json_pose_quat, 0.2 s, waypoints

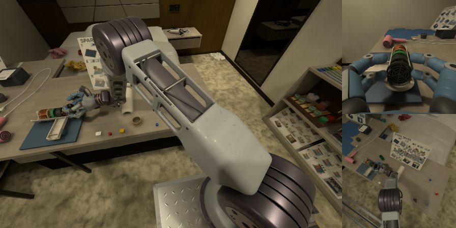R 813 593 93, 2 99 -11, 100 -2 0, 38, tips 19 -27 131, 18 27 131, -18 31 132, -18 -31 132. Base. Camera 292 175 559, 62 -12 -78, -20 -98 0
{"arm": {"position": [0.813, 0.593, 0.093], "rotation": [0.468, -0.531, -0.522, -0.475], "gripper": 0.038, "thumb": [0.019, -0.027, 0.131], "index": [0.018, 0.027, 0.131], "middle": [-0.018, 0.031, 0.132], "ring": [-0.018, -0.031, 0.132]}, "base": [0.000, 0.000, 0.000]}

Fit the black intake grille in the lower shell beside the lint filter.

{"arm": {"position": [0.813, 0.593, 0.089], "middle": [-0.018, 0.006, 0.118], "ring": [-0.018, -0.005, 0.118]}}
